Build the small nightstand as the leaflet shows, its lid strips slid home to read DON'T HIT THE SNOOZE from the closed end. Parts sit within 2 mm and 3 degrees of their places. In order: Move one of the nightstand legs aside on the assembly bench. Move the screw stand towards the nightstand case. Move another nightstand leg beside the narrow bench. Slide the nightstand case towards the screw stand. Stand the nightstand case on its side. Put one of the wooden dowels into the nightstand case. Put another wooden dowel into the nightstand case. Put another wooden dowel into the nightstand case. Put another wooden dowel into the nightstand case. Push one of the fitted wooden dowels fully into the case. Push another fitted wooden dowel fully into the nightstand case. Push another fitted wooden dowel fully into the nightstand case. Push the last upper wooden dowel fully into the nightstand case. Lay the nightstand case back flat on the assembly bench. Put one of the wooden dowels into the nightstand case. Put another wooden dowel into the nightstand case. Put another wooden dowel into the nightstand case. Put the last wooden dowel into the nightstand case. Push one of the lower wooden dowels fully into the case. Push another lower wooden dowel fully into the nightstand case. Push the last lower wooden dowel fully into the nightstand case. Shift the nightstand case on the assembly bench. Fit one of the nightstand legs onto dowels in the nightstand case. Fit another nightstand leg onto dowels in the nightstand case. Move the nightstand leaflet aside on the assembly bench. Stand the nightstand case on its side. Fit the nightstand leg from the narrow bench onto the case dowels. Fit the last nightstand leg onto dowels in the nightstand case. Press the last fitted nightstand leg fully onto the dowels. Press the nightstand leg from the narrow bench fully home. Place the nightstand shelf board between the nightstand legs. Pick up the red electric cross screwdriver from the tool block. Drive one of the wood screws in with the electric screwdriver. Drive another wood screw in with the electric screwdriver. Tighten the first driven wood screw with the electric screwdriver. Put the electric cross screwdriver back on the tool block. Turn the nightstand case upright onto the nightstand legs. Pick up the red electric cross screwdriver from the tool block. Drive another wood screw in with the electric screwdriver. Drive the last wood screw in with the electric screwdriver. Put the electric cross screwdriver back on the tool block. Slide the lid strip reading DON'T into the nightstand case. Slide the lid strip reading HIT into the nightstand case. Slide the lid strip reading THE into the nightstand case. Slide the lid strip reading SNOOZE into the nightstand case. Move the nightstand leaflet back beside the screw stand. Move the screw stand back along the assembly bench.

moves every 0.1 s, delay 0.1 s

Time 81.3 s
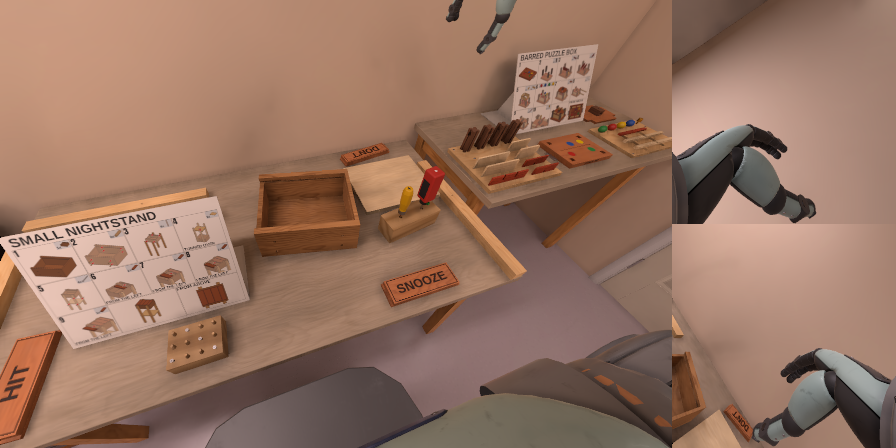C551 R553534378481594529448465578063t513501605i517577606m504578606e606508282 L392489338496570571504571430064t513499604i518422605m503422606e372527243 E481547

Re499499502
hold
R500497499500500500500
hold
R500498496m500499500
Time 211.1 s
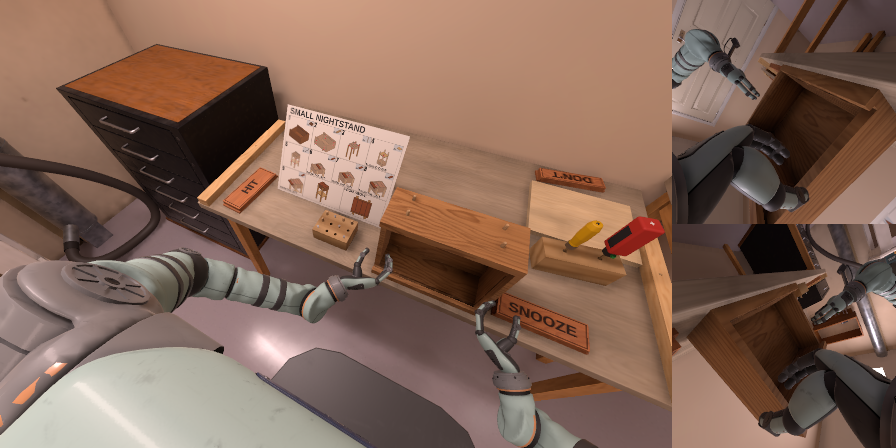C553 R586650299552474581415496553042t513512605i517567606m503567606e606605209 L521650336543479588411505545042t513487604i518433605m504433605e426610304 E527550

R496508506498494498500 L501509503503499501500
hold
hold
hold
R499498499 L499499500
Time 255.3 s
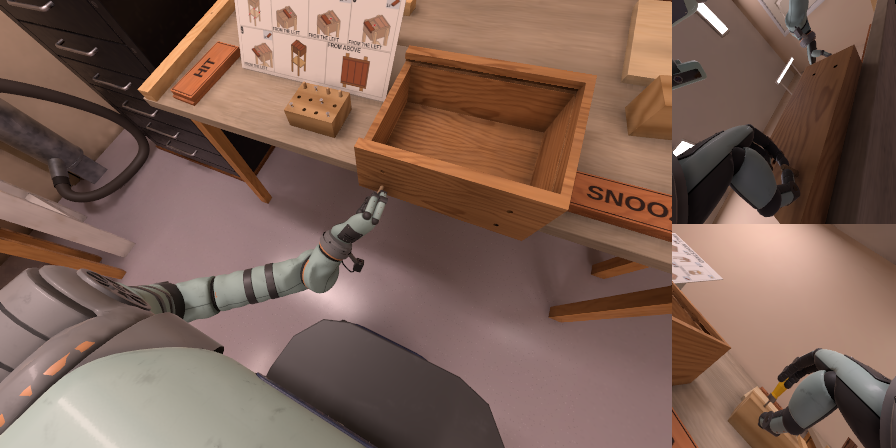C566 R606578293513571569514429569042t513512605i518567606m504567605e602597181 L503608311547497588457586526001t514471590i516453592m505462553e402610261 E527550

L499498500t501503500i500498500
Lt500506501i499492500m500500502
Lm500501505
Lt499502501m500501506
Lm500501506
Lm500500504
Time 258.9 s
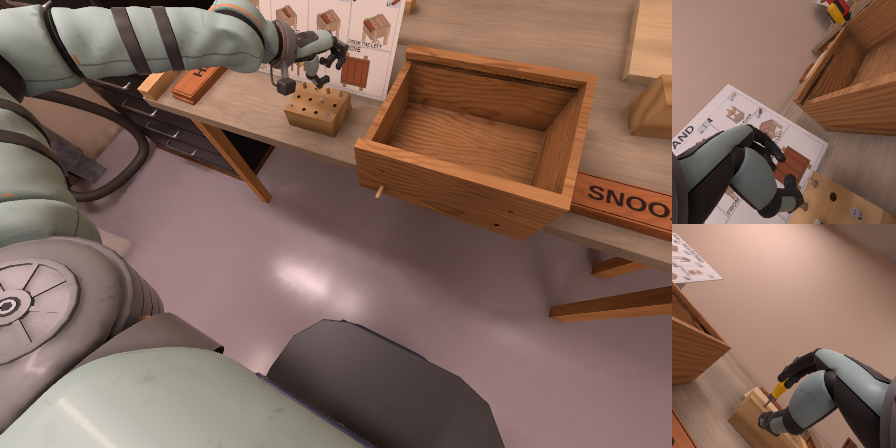C566 R605578293513571569514429569042t513512605i518567606m504567605e602597181 L484591369518597517425525439010t514477591i515444592m505464562e399530310 E527550

L506503503490501511500
L505502501493500508500
L502500499496500505500
hold
L500498499
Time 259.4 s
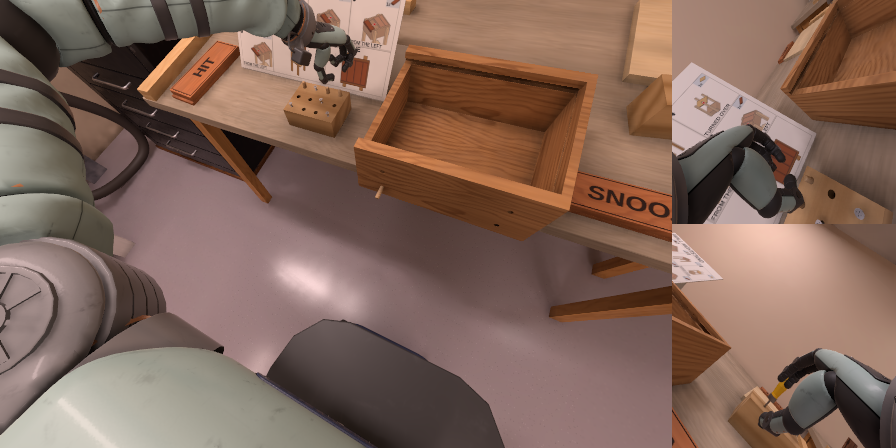C566 R605578293513571569514429569042t513512605i518567606m504567605e602597181 L486593370500600500421500438010t514477591i515444592m505464562e408529316 E527550

hold
L500499499
hold
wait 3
L499510499
L498520499
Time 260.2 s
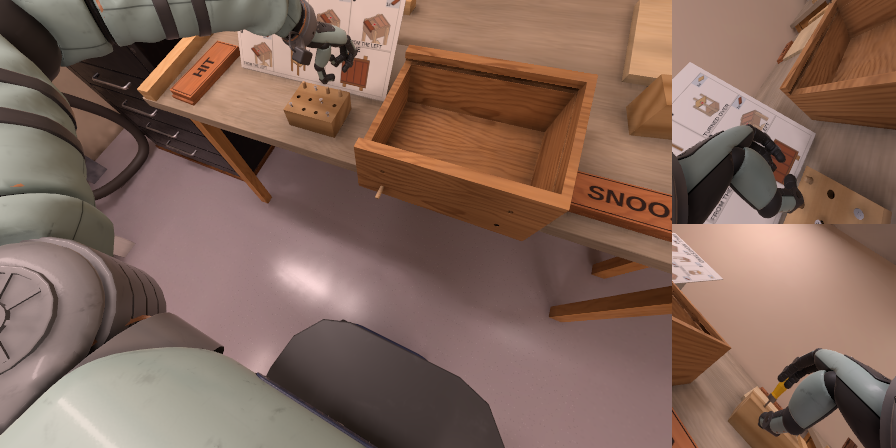C566 R605578293513571569514429569042t513512605i518567606m504567605e602597181 L486595370500600500421500438010t514477591i515444592m505464562e409530316 E527550

L499520499
L500515499e506505504
L500510499
L499506499
L499503499
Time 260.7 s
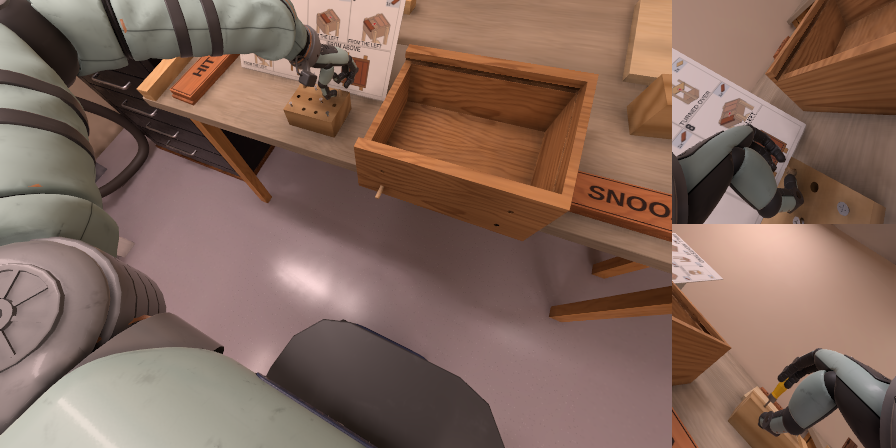C566 R605578293513571569514429569042t513512605i518567606m504567605e602597181 L486602370500600500421500438010t514477591i515444592m505464562e410532317 E527550

hold
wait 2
Lt501495500i501505500
hold
Li500505500
Li500505500
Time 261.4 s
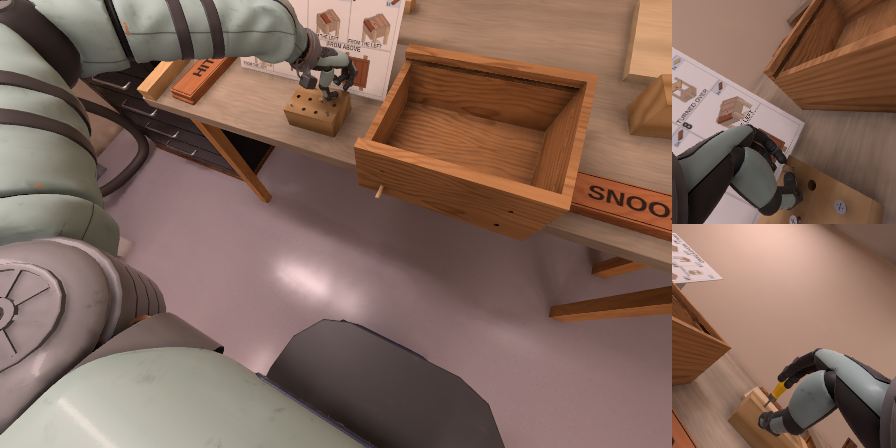C566 R605578293513571569514429569042t513512605i518567606m504567605e602597181 L485603370500600500422500438005t515473591i515448592m505464562e410532317 E527550

Li500505500
Lt500499500i501505500
Lt500497500i501505500
Lt500500499i500501499
Lt500499498i500501498m500500499
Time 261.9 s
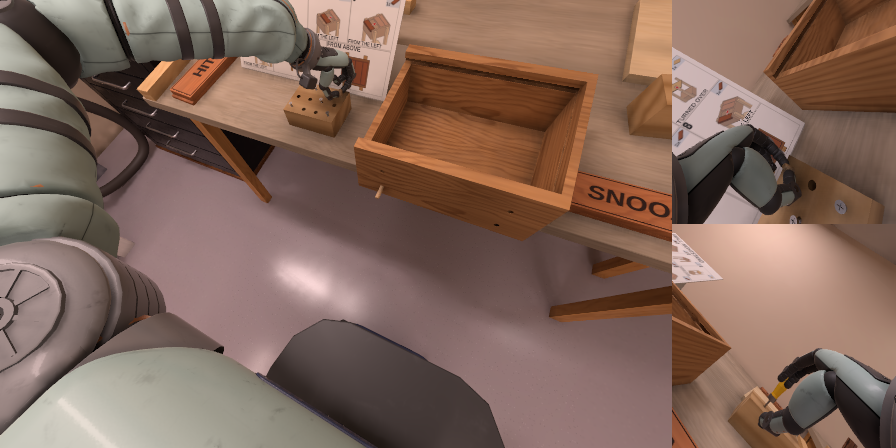C566 R605578293513571569514429569042t513512605i518567606m504567605e602597181 L485603370500600500422500438000t515471591i516454592m505464562e410532317 E527550

Lm500500498
Lt500497499i500503499
Lm500500498
Lm500500498
hold
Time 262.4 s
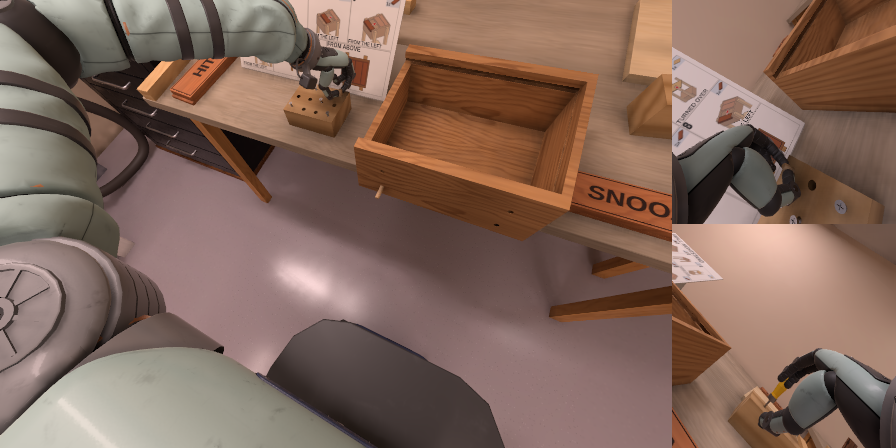C566 R605578293513571569514429569042t513512605i518567606m504567605e602597181 L485603370500600500422500438000t515471590i516454592m505464560e410532317 E527550

hold
L500493498
L500488498
L499487499
L500487499
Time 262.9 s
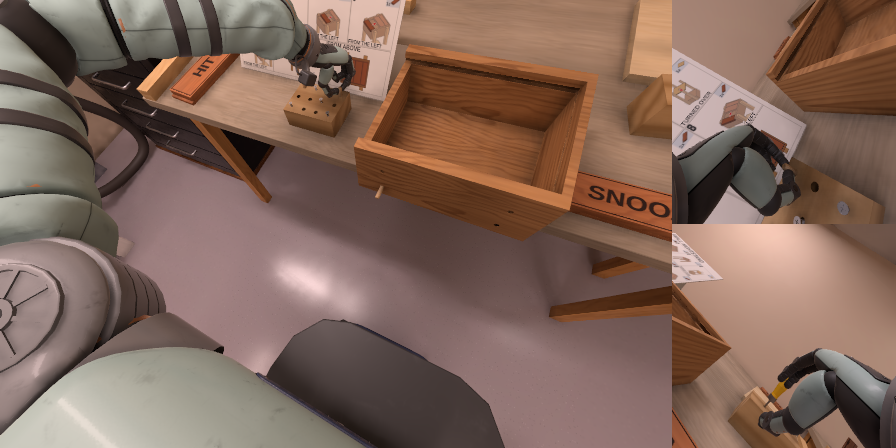C566 R605578293513571569514429569042t513512605i518567606m504567605e602597181 L485601370500600500422500438000t515471590i516454592m505464559e409531317 E527550

L500487499
L500488499
L500492499
hold
hold
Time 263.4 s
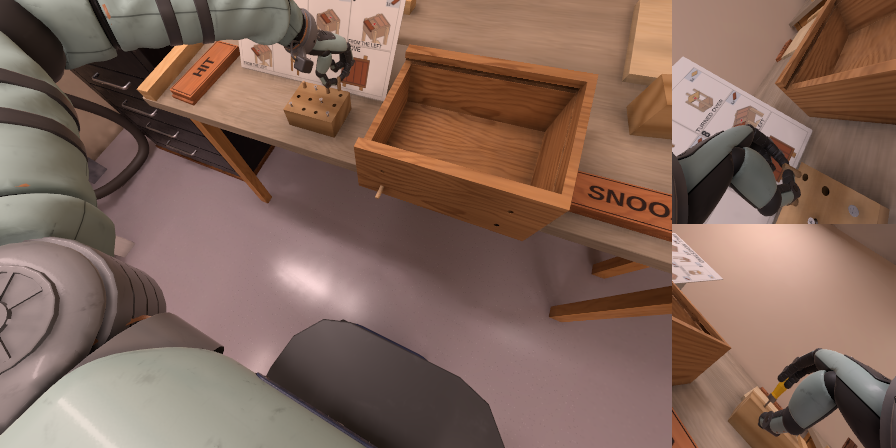C566 R605578293513571569514429569042t513512605i518567606m504567605e602597181 L486596370500600500421500438000t515471590i516454592m505464559e409529316 E527550

hold
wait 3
L505488509504500497500
L511477519509501494500
L515469523513502492500
L518466522514502491500
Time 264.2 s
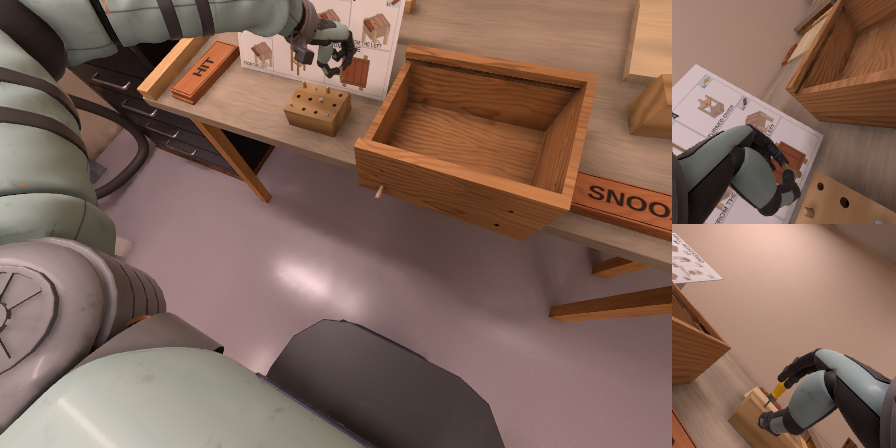C566 R605578293513571569514429569042t513512605i518567606m504567605e602597181 L488591375504600507421507439000t515471590i516454592m505464559e409529317 E527550

L520465517515501491500
L521466510516501490500
L523468503516501490500
L523470496515501491500
L524472487515501491500
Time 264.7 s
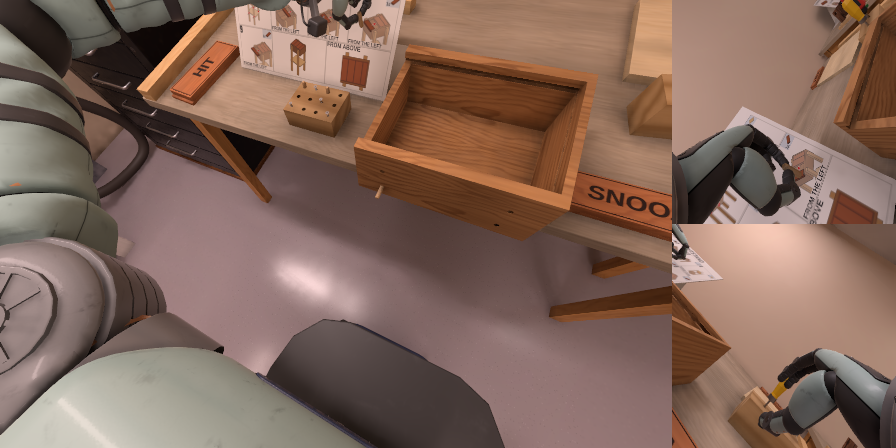C566 R605578293513571569514429569042t513512605i518567606m504567605e602597181 L500573384521592533424537447000t515471590i516454592m505464559e411529318 E527550

L525475480516501490500
L526477473516501490500
L526479467516501491500
L526482461515500491500e507525504
L525486457514500491500
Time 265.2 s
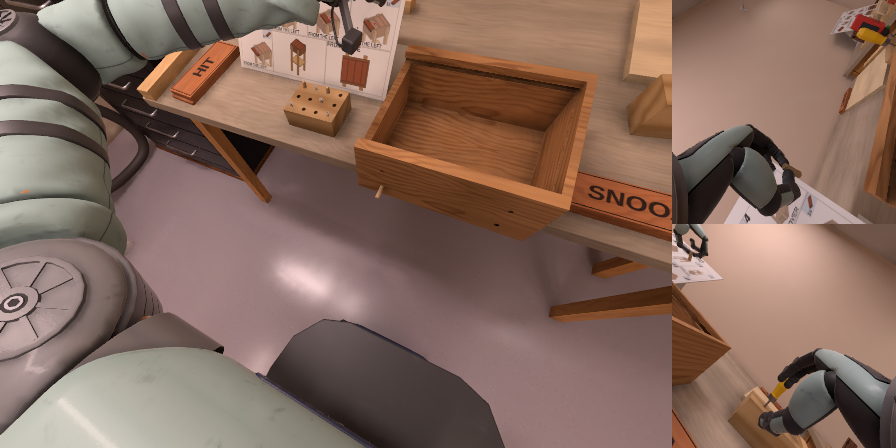C566 R605578293513571569514429569042t513512605i518567606m504567605e602597181 L514560373536574557431563463000t515471590i516454592m505464559e411539319 E527550

L524489454514500492500
L522494453513500493500
L521497452512500494500e523529505
L519499451511500494500e527529504
L518501451510500495500
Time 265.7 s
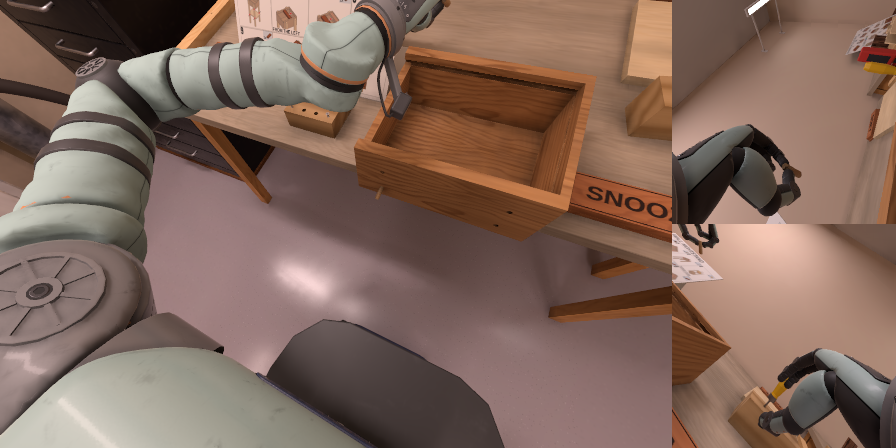C566 R606578293513571569514429569042t513512605i518567606m504567605e601597181 L528555349545552573442579480000t515471590i516454592m505464559e420554321 E527550

L517505451510500495500
L516507450510500495500
L515509450510500496500e535534491
L514513452510500496500e534530489
L513516452509500496500e532530485
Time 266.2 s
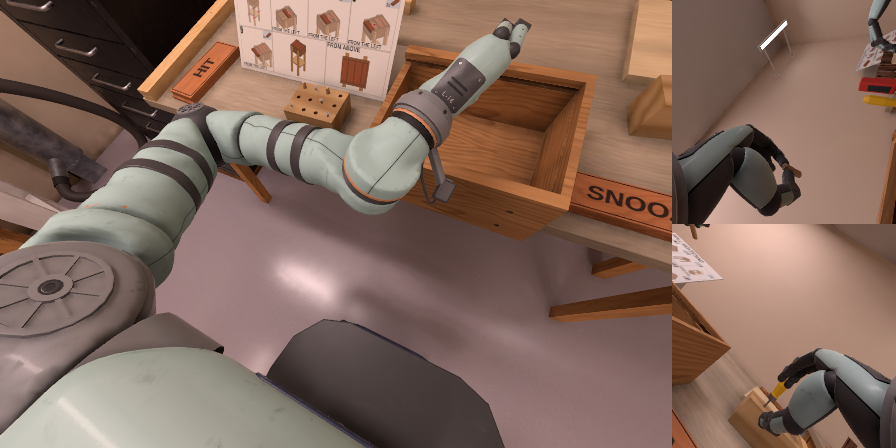C566 R605578293513571569514429569042t513512605i518567606m504567605e601597181 L538558319549531581450587497000t515471590i516454592m505464559e441577318 E527550

L512519453508500497500e530530482
L510522454509500497500e527527480
L508527457509500497500e522525479
L507530460508500497500e518523478
L505535463508500498500e514522478
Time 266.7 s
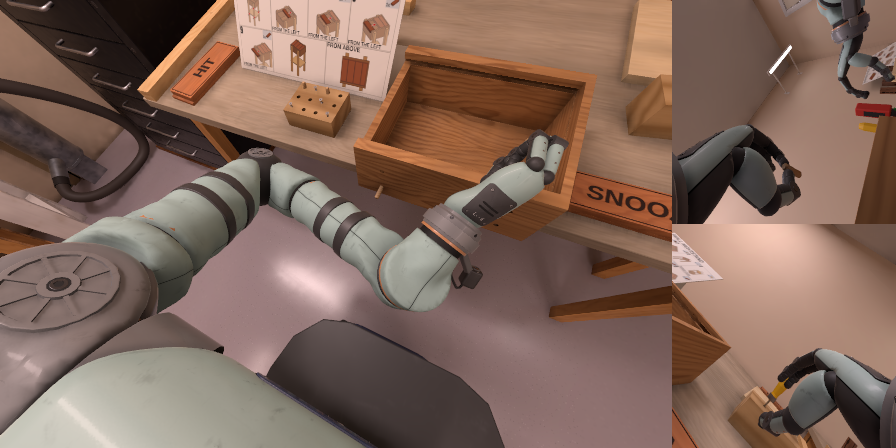C566 R605578293513571569514429569042t513512605i518567606m504567605e601597181 L543569297550515585455589510000t515471590i516454592m505464559e453589309 E527550

L502539467508500498500e509520478
L499543474507499499500e503519479
L497546481506499500500e499518480
L495549488506500500500e494517483
L494547496505500500500e492514485
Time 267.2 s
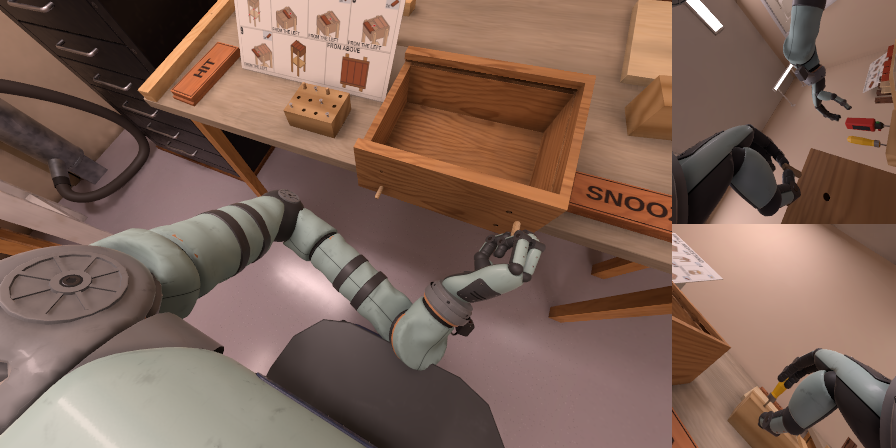C566 R605578293513571569514429569042t513512605i518567606m504567605e601597181 L545591281549501587458588522000t515471590i516454592m505464559e457601297 E527550

L497536507503500500500e494507491
L501523515502500500500e497501498
L504510515e500498503
L504502512
L502499507
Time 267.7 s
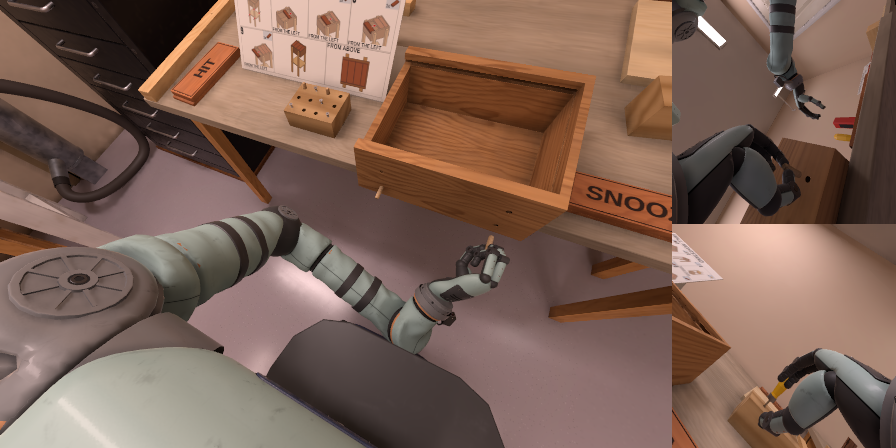C566 R605578293513571569514429569042t513512605i518567606m504567605e601597181 L545609284549495587458586528000t515471590i516454592m505464559e455605293 E527550

L500498502
hold
hold
L500498500
L500497500
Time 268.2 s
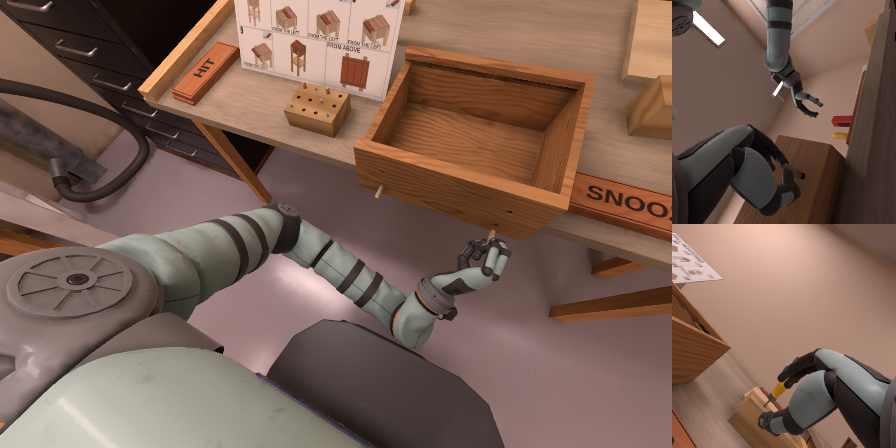C566 R605578293513571569514429569042t513512605i518567606m504567605e601597181 L545609286549496587458586528000t515471590i516454592m505464559e455604294 E527550

L500497500
hold
L500498500
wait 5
L498498500
hold
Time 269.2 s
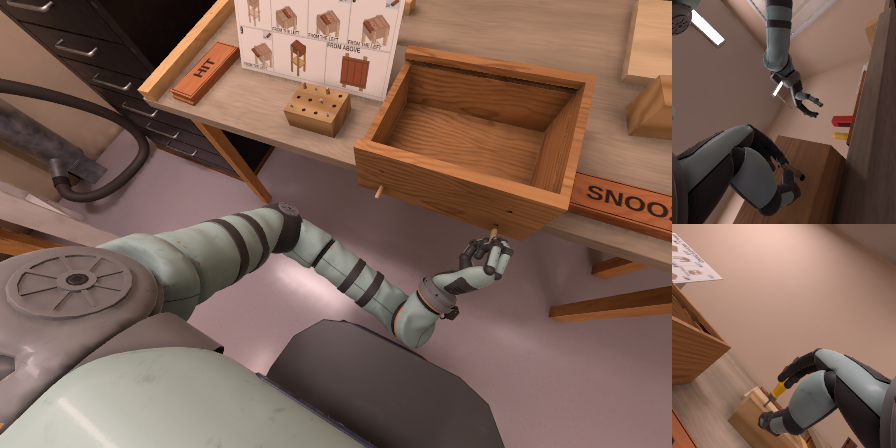C566 R605578293513571569514429569042t513512605i518567606m504567605e601597181 L546608286549496587458586528000t515471590i516454592m505464559e456604294 E527550

hold
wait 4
L500498501
L500498503
L501498504501500500500
L501499504
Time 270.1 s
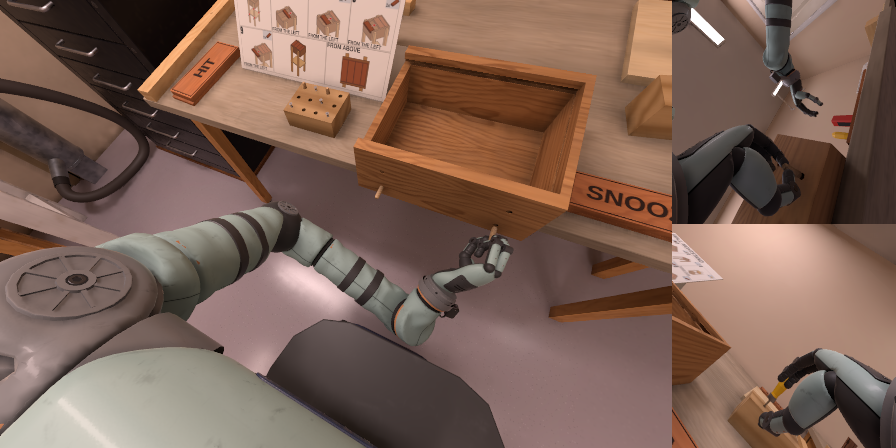C566 R605578293513571569514429569042t513512605i518567606m504567605e601597181 L546608288549495587458586528000t515471590i516454592m505464559e456603294 E527550

hold
L499498501
L499498500
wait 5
L500498501t502495498i501504498
L500498502t502492496i502507496m500500498
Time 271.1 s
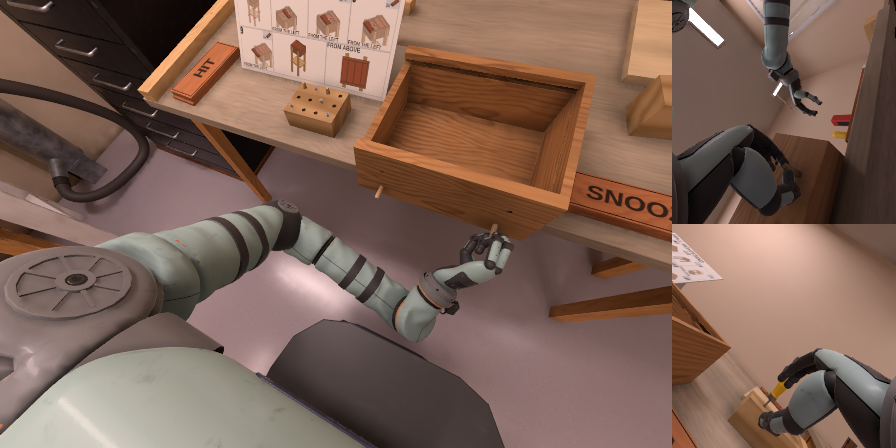C566 R605578293513571569514429569042t513512605i518567606m504567605e601597181 L546608288549495587458586528000t515471590i516454592m505464559e456603295 E527550

L500499502t502490495i502509495m500500497
L501499502
L501498502m500500497
Lt502491496
hold
Lm500499499
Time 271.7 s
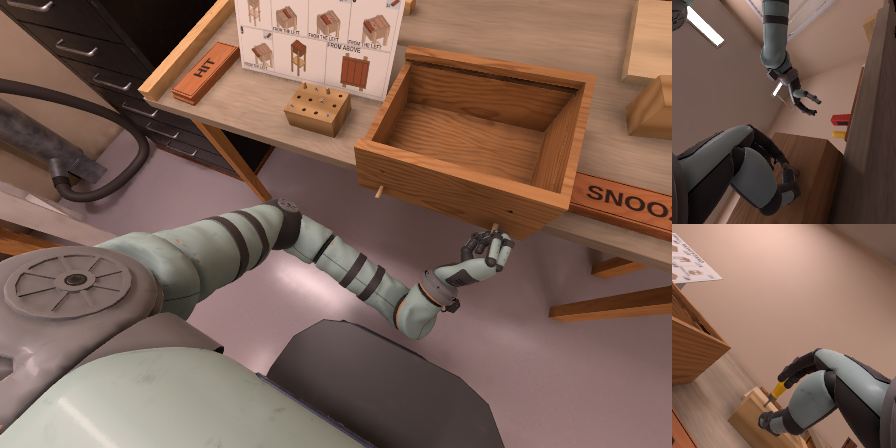C566 R606578293513571569514429569042t513512605i518567606m504567605e601597181 L547608289549495587458586528000t515470590i516455591m505464554e456603295 E527550

hold
hold
L499499500
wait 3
Lt501494497i501505497m500500499
Lt500499500i500501500m500500499
Lt500501500i500499500m500500501
Lt500502500i500499500m500500501
L499498500t500503500i500498500
Lt500503500i500498500
Lt500507500i499491499m500501502
Lt500504500m500500505
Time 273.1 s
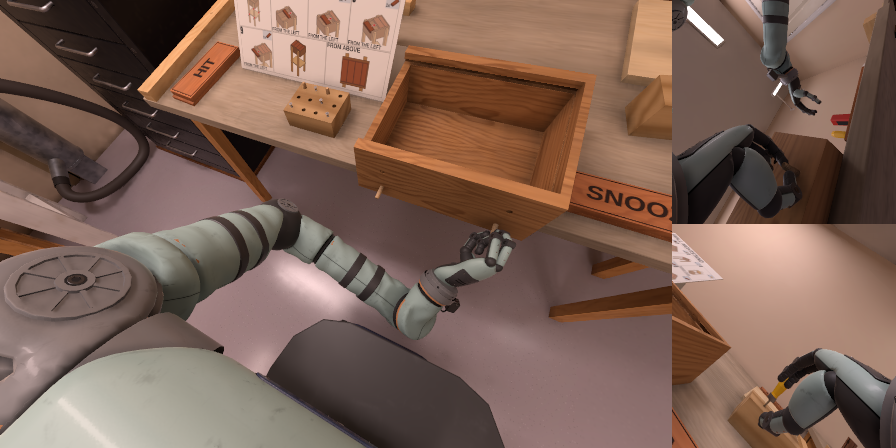C566 R605578293513571569514429569042t513512605i518567606m504567605e601597181 L547608289549495587458586528006t515475590i515450592m505463554e456603295 E527550

Li499494500m500500505
Lm500500505
Lm500500504
hold
L498498497
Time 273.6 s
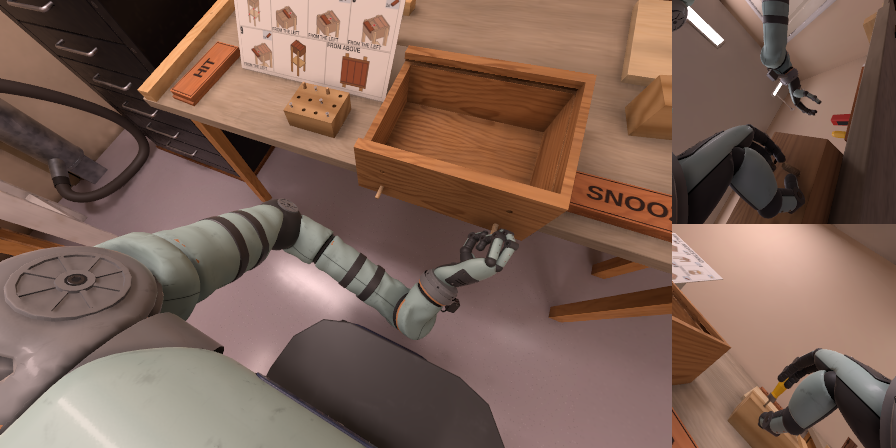C566 R605578293513571569514429569042t513512605i518567606m504567605e601597181 L547608289549495587458586528011t515477590i514444592m505463561e456603295 E527550

L496498493m500500501
L493495488500499500500
L489487483499496501500
L486475482498494502500
L486461486498491504500e501500500
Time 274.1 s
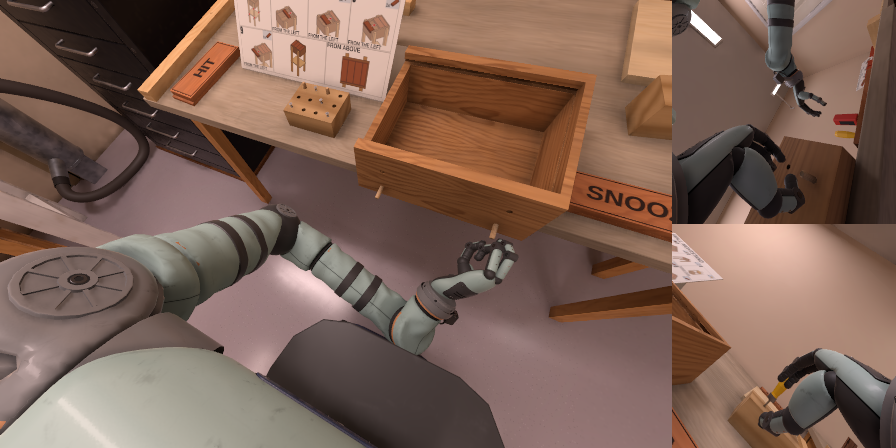C566 R605578293513571569514429569042t513512605i518567606m504567605e601597181 L543604283545497589456586526011t515477590i514444592m505463562e455605293 E527550

L487451491497488505500e507498500
L488447496496486505500e511500497
L489447501495486505500e515501493
L489448506493486505500e518501491
L490449512492486505500e522499490
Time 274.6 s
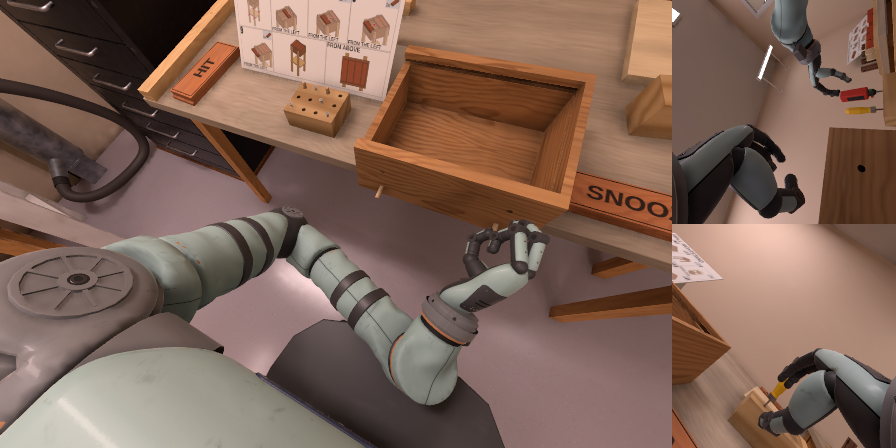C566 R605578293513571570514429569042t513512605i518567606m504567605e601597181 L536575282521511597442582503011t515477590i514444592m505463562e461605290 E527550

L491451519490487504500e524498490
L491455526489488503500e524496490
L491462533487489503500e523495492
L491468539486490502500e521493495
L490475544485492501500e516493497
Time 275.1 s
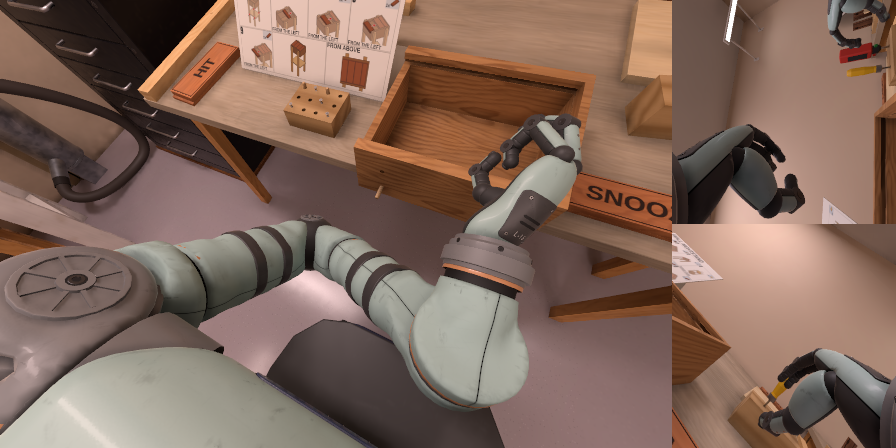C566 R605578293513571569514429569042t513512605i518567606m504567605e601597181 L531556296500532595439575475011t515477590i514444592m505463562e471603286 E527550

L489483547484493500500e511493499
L487490548483495499500e507494502
L486496549483497498500
L484502549483499498500
L481508548483500498500e493496513
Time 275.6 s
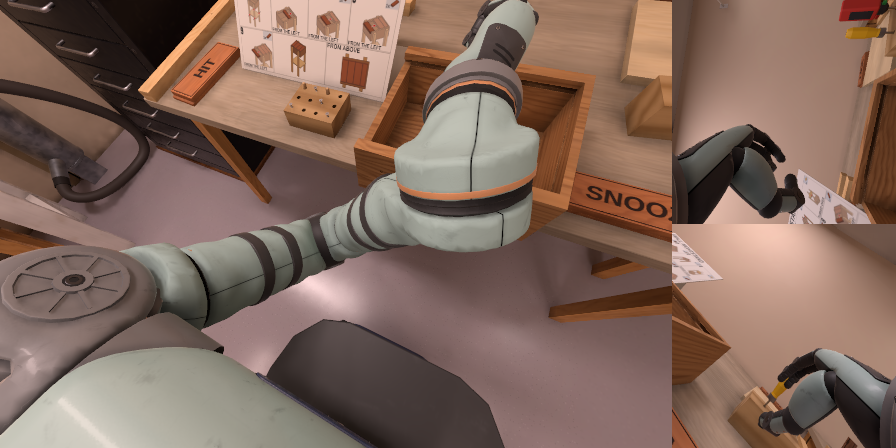C566 R605578293513571569514429569042t513512605i518567606m504567605e601597181 L525551321492560579442562447011t515477590i514444592m505463562e478600285 E527550

L479512546483501498500e484494524
L477515545483502498500e476493529
L475518543483503498500e469493529
L474520540483504499500e462493528
L472523537483505499500e464496521
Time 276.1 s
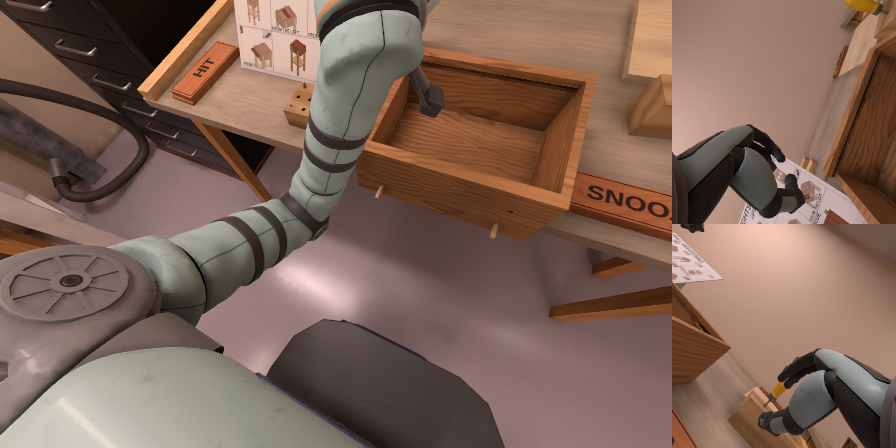C566 R605578293513571569514429569042t513512605i518567606m504567605e601597181 L513560345496583556441543432011t515477590i514444592m505463562e469597296 E527550

L470525534483506499500e471499512
L469526532483507500500e475500507
L468527530484507500500
L466529528484507500500
L466529526485508501500
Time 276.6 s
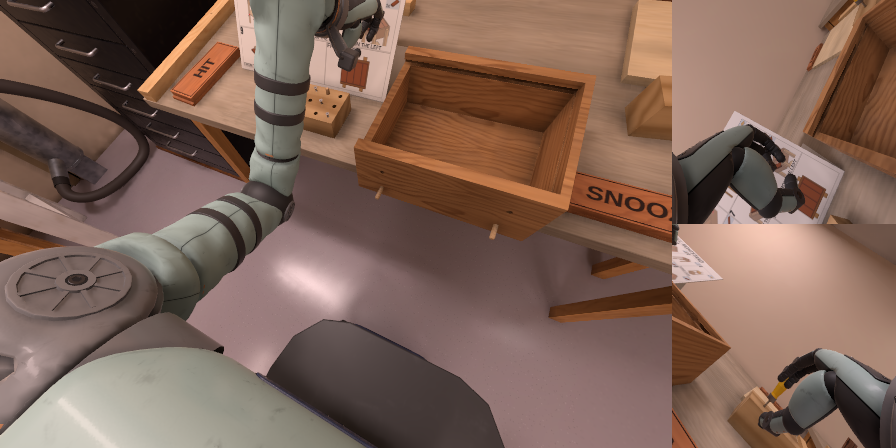C566 R605578293513571569514429569042t513512605i518567606m504567605e601597181 L497576363501596526432520429011t515477590i514444592m505463562e453596303 E527550

L466530523486508502500
L467528519487508502500
L472522515489507501500
L480515510493504501500e495495504
L490507504497502501500
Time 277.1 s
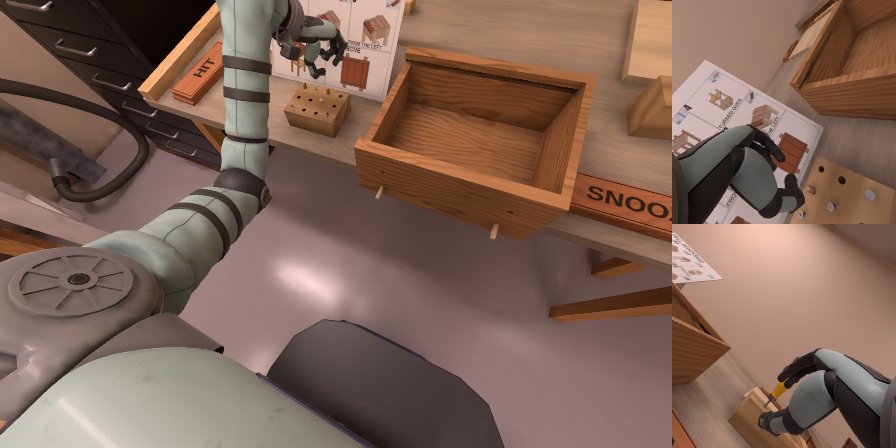C566 R606578293513571569514429569042t513512605i518567606m504567605e602597181 L480592373501600502422502437011t515477590i514444592m505463562e442594307 E527550

hold
hold
hold
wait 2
L500498498
hold
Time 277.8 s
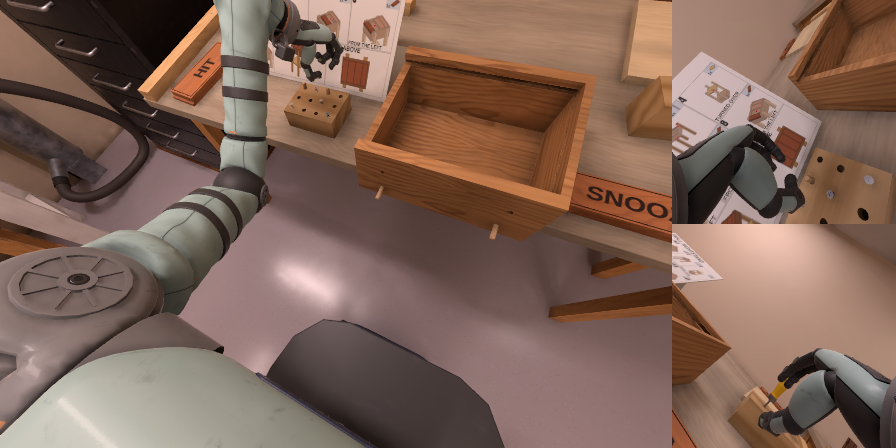C566 R606578293513571569514429569042t513512605i518567606m504567605e601597181 L479593374500600500421500438011t515477590i514444592m505463562e442593307 E527550

L500498499
hold
hold
L499499499
hold
L498499498
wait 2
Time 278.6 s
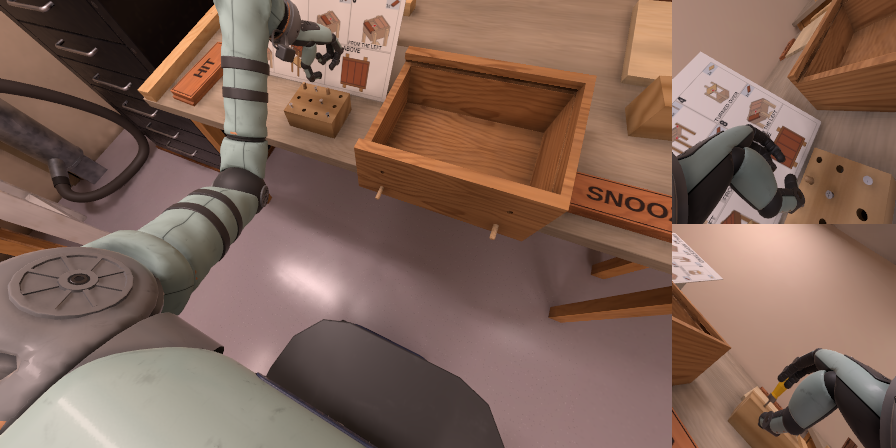C566 R605578293513571569514429569042t513512605i518567606m504567605e601597181 L479593374500600500422500438011t515477590i514444592m505463562e441594307 E527550

hold
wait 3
L499510499
L499520498
L499520498
L499514499
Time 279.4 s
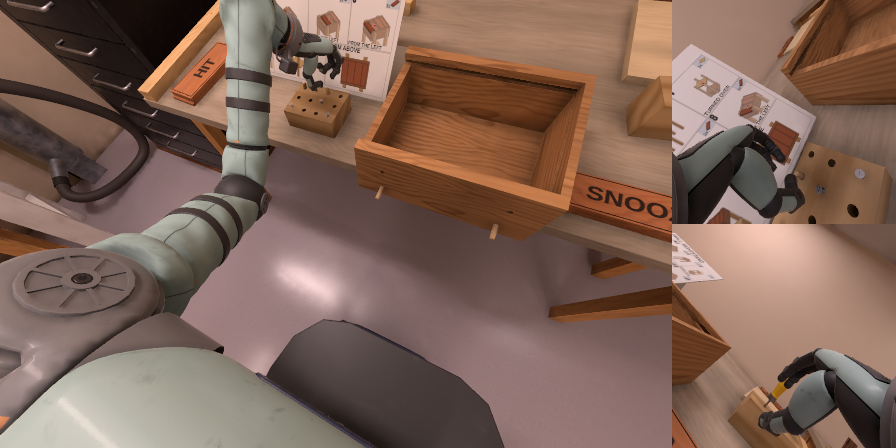C566 R606578293513571569514429569042t513512605i518567606m504567605e601597181 L479599373500600500422500438011t515477590i514444592m505463562e441596305 E527550

L499510499
L500507499
hold
hold
hold
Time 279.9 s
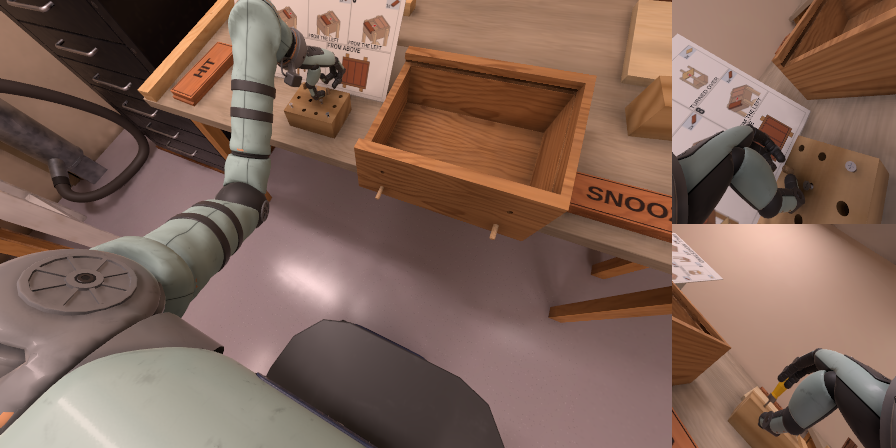C566 R606578293513571569514429569042t513512605i518567606m504567605e601597181 L479604373500600500422500438011t515477590i514444592m505463562e440598302 E527550

Lt500495500i501505500
hold
Li501505500
Li500505500
Li500505500
Lt499499500i500505500
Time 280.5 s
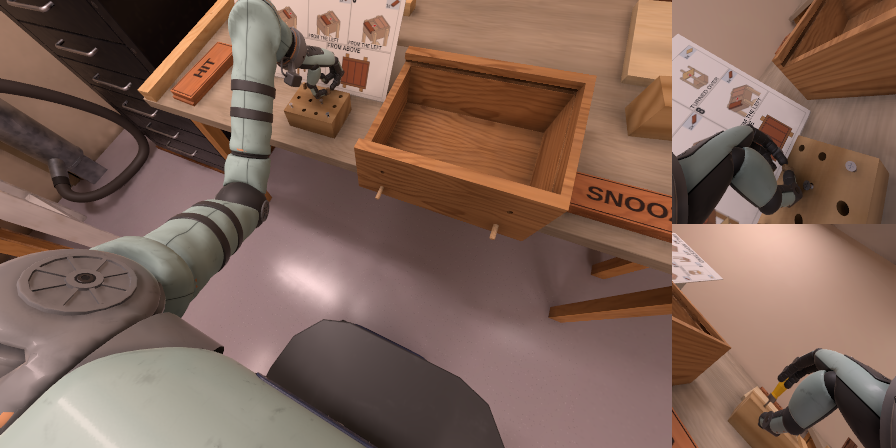C566 R606578293513571569514429569042t513512605i518567606m504567605e601597181 L479604373500600500422500438002t515472590i515452592m505463562e440598302 E527550

Lt500497500i501505500
Lt500499500i501503499
Lt500499499m500500499
Lm500500498
Lt501497499i500502499m500500497
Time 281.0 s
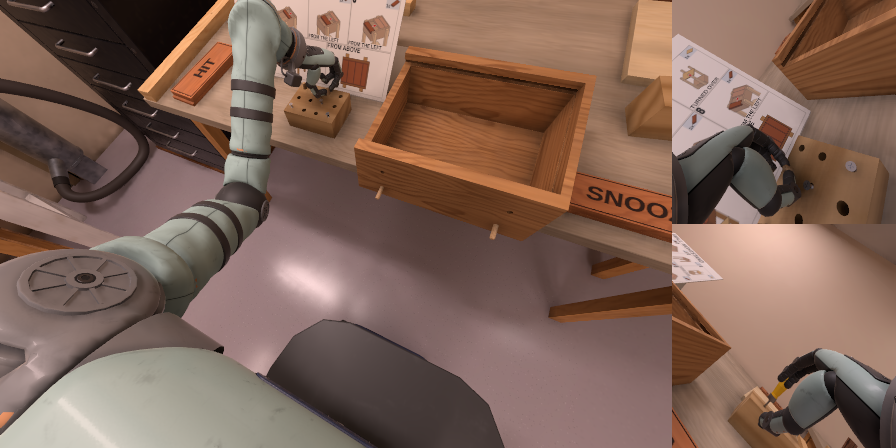C566 R606578293513571569514429569042t513512605i518567606m504567605e601597181 L479604373500600500422500438000t514472590i516455592m505463562e440598302 E527550

hold
hold
hold
L499494499
L499489499
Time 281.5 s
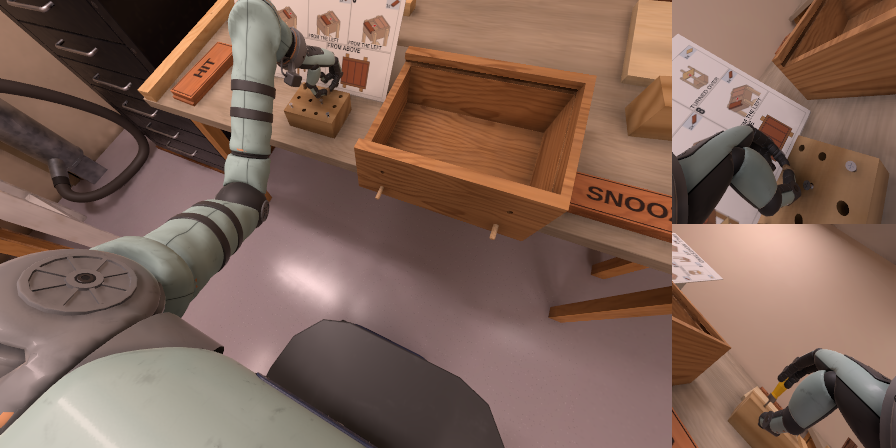C566 R606578293513571569514429569042t513512605i518567606m504567605e601597181 L479603373500600500422500438000t515471590i516454592m505463559e440598302 E527550

L499487499
L500487499
L500487499e505495505
L499487499
L500491499
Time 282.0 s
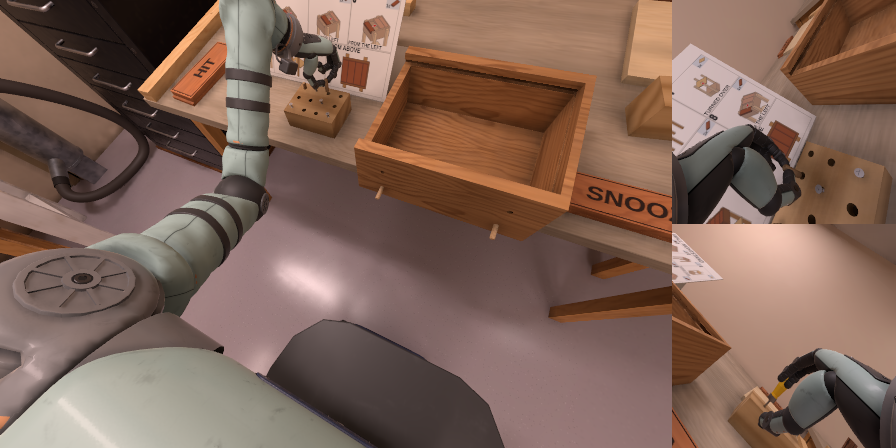C566 R606578293513571569514429569042t513512605i518567606m504567605e601597181 L479597373500600500422500438000t515471590i516454592m505463559e441596304 E527550

hold
hold
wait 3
L497495497501495503500
L494492496501490506500
L493490495501487508500
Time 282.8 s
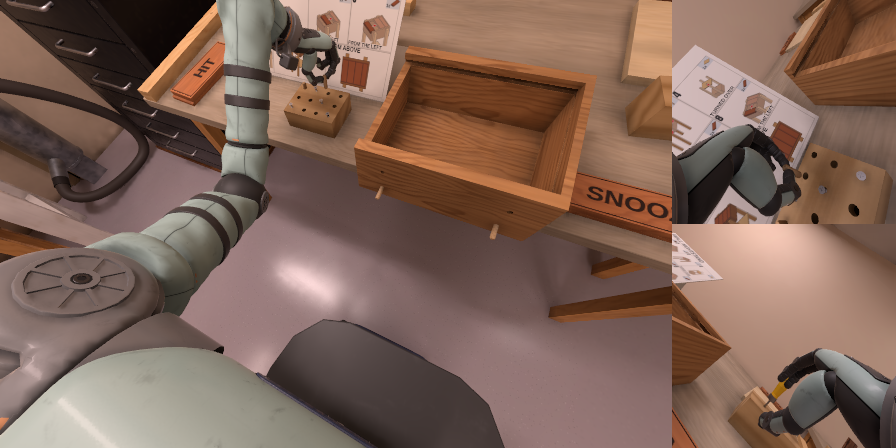C566 R605578293513571569514429569042t513512605i518567606m504567605e601597181 L478595373497600501425498434000t515471590i516454592m505463559e441595305 E527550

L492489494502485509500
L491490493504484510500
L491492492505485510500
L491493491506486509500
L491493490508486508500
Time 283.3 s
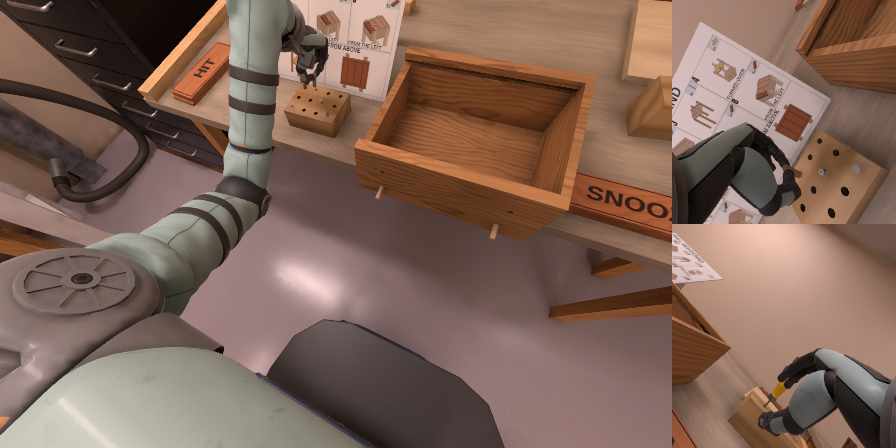C566 R605578293513571569514429569042t513512605i518567606m504567605e601597181 L473591370479598504447492415000t515471590i516454592m505463559e441596305 E527550

L491495490510487508500
L492497489511488508500
L491498488513489507500
L491499487514490506500
L491501486515492506500
